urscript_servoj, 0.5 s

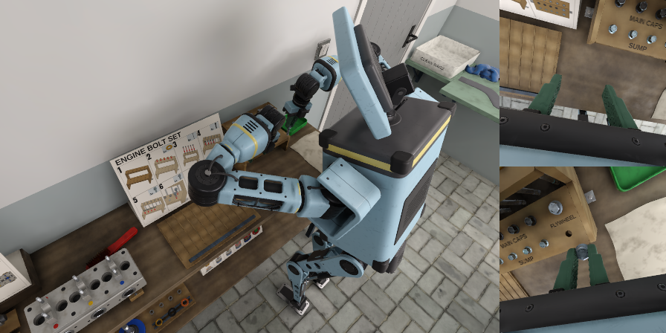R joints 119 35 -101 118 89 -76 100, 420 -99 168, 13 9 -99, -28 -95 -13, 16. L joints 116 49 -89 135 88 -89 80, 366 173 209, 20 -3 -98, -11 -99 1, 60. Torso joints 473. Base. Camera -86 753 1002, 42 -50 -76, -71 -70 7
servoj([2.0717, 0.6033, -1.7581, 2.0671, 1.5601, -1.3207, 1.7517]) # right
rq_move(219) # right
servoj([2.0295, 0.8534, -1.5502, 2.3590, 1.5408, -1.5555, 1.4022]) # left
rq_move(117) # left
set_torso([0.473])
set_base([0.000, 0.000, 0.0000])

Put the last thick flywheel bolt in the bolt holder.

servoj([2.1182, 0.4304, -1.7939, 1.9837, 1.4569, -1.3934, 1.6760]) # right
rq_move(255) # right
servoj([2.0513, 1.0383, -1.5065, 2.4417, 1.6267, -1.5847, 1.3016]) # left
